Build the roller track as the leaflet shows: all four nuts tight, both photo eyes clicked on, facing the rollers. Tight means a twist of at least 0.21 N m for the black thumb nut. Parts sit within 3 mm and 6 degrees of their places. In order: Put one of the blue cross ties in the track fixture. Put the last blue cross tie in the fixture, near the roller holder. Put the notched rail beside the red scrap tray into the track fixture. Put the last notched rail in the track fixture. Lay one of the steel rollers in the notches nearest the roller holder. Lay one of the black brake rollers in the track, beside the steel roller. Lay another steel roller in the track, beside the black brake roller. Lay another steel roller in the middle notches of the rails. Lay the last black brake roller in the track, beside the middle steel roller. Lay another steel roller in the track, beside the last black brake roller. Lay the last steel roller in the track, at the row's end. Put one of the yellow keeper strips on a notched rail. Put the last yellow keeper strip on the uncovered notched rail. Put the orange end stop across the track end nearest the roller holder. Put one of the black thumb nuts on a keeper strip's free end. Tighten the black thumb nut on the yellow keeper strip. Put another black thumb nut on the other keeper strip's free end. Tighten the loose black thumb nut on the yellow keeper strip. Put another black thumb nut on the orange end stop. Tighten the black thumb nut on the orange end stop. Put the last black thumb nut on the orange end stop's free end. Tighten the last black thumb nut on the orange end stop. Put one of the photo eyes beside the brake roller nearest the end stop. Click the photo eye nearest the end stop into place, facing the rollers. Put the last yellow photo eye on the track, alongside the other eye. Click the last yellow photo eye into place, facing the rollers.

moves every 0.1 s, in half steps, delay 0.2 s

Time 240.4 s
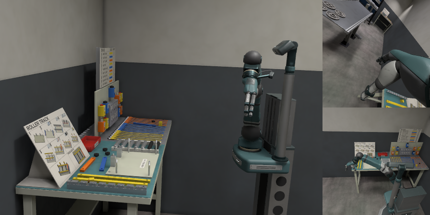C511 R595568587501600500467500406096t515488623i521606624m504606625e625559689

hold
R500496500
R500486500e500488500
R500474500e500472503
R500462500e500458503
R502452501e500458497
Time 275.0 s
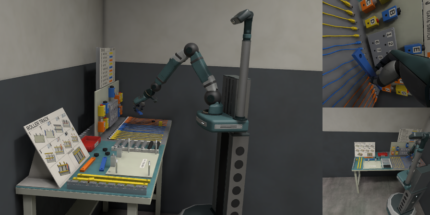C511 R463625848492587548402501482009t513529624i516561626m507545563e550513807

R500498497500500500500 B500500544
B500500557
B500500567
R500500500 B500500573
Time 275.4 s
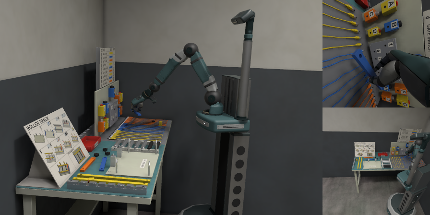C511 R459625835488587547404501473009t513529624i516561626m507545563e550513804

B500500577
R500500497 B500500579
B500500577
B500500571
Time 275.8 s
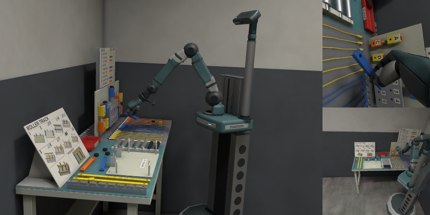C511 R453625804478587544411501454009t513529624i516561626m507545563e549513793

B500500562
B500500551
R500500503 B500500537
B500500522
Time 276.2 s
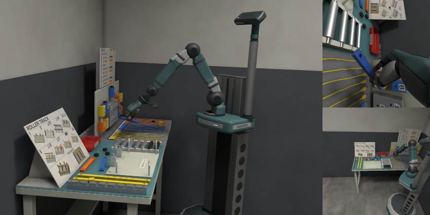C511 R454625775470587539422501438009t513529624i516561626m507545563e550513782

B501500510
R499498502 B504500510
B509500521
R500500497 B516501537
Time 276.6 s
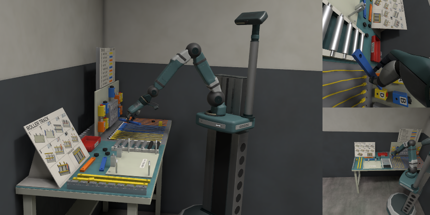C511 R456625766468587537426501433009t513529624i516561626m507545563e551513778

B521501551
B526501561
B529502570
R501498498 B532502577
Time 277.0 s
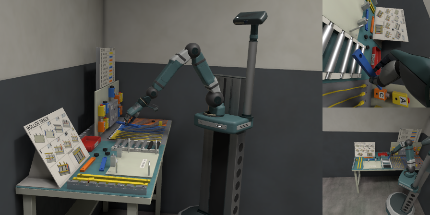C511 R455626745464587533434501425009t513529624i516561626m507545563e549513769

B533502580
R501498498 B534502580
B532502579
B530502573
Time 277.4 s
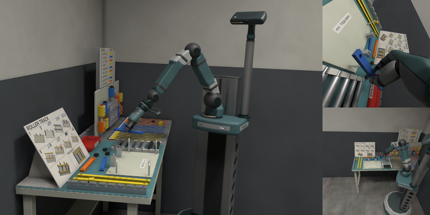C511 R461625704458587524451501413009t513529624i516561626m507545563e547513749

B527502565
B524502555
R500500500 B519501544
B513501530
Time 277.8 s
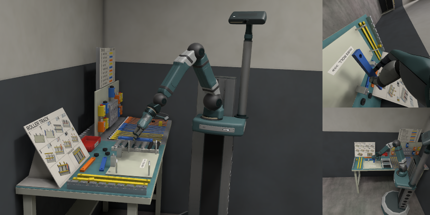C511 R474625668454587516470501405009t513529624i516561626m507545563e550513728

R500498503 B506501516
R499498504
hold
hold
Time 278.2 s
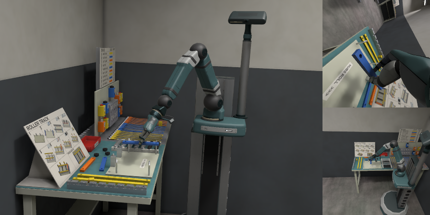C511 R481625655453587512477501403009t513529624i516561626m507545563e552513719

hold
R497500485497500500500 B500500500
R491498467494500501500
R484498436493498499500
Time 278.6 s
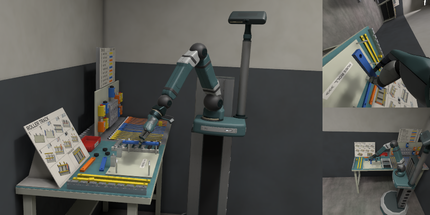C511 R480626656453587512477501403009t513529624i516561626m507545563e552513720

R481500415490498500500
R478500403487500500500
R478502400484500500500
R482510411487500500500
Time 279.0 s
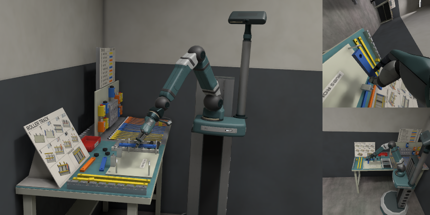C511 R477625642453588507478495403009t513529624i516561626m507545563e549517714

R488522429490500500500
R494532457
R499536482
R502524497
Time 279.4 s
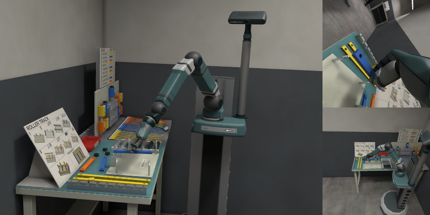C511 R473628625453589500477488403009t513529624i516561626m507545563e545524705

R503508500499500502500
hold
R500498500
hold
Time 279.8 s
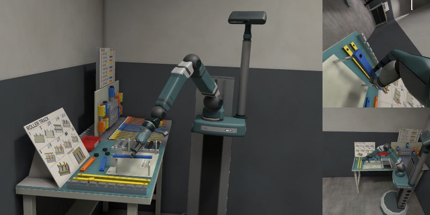C511 R473633624453588499478487403009t513529624i516561626m507545563e543528702

hold
R504506501
R506512502499500502500
hold
hold
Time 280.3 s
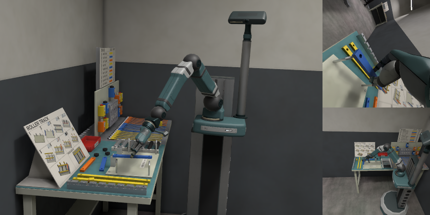C511 R473633624453588499478487403009t513529624i516561626m507545563e543528702

hold
hold
hold
R500504500
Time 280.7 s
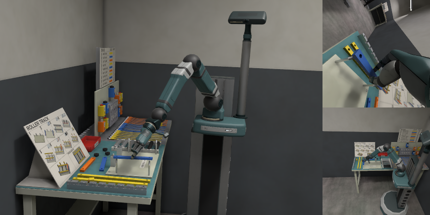C511 R474634624452588498478486403009t513529624i516561626m507545563e543528702

R500508500
R500510500
R500510500
R502510501
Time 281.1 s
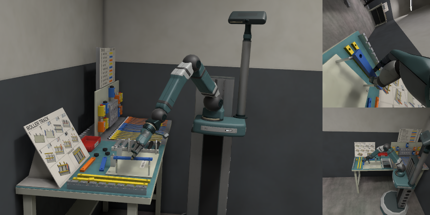C511 R474635624452588498478486403009t513529624i516561626m507545563e542529701

R503510500
R501506498
R500504500
hold
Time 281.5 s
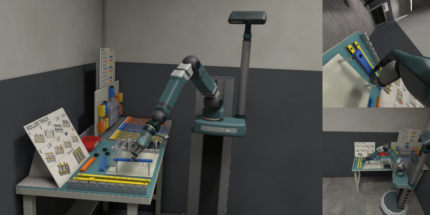C511 R474637624453588498478486403009t513529624i516561626m507545563e542530701

hold
hold
R500508500
R500522500497500500500
R500542500
